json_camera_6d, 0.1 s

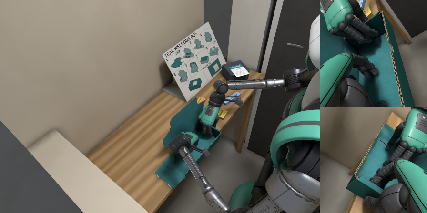R 244 119 1093, 18 71 68, -67 59 -45, 5, tips 16 35 125, 23 55 124, 5 55 123, -10 44 55, -22 41 51. L 141 200 1046, 5 67 74, -45 68 -58, 50, tips 15 -15 124, 24 -79 125, 6 -79 125, -10 -40 66, -22 -39 60. Base. Camera 910, -13 -70 -70
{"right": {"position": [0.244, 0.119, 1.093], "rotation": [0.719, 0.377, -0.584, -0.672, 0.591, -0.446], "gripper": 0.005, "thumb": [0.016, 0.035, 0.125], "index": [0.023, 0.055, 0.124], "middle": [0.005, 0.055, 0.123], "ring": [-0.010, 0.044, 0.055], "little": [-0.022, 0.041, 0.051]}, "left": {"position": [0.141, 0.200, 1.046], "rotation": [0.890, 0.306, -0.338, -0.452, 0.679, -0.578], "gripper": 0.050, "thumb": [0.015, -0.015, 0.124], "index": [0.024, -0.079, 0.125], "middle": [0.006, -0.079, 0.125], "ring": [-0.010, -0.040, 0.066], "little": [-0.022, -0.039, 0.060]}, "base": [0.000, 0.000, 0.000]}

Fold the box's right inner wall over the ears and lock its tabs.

{"right": {"position": [0.248, 0.128, 1.104], "rotation": [0.705, 0.364, -0.609, -0.669, 0.624, -0.403], "gripper": 0.000, "thumb": [0.016, 0.049, 0.121], "index": [0.023, 0.055, 0.123], "middle": [0.005, 0.054, 0.123], "ring": [-0.010, 0.043, 0.056], "little": [-0.022, 0.041, 0.051]}, "left": {"position": [0.141, 0.205, 1.050], "rotation": [0.889, 0.304, -0.343, -0.456, 0.671, -0.585], "gripper": 0.053, "thumb": [0.015, -0.012, 0.124], "index": [0.024, -0.080, 0.125], "middle": [0.006, -0.079, 0.125], "ring": [-0.010, -0.040, 0.066], "little": [-0.021, -0.039, 0.060]}, "base": [0.000, 0.000, 0.000]}
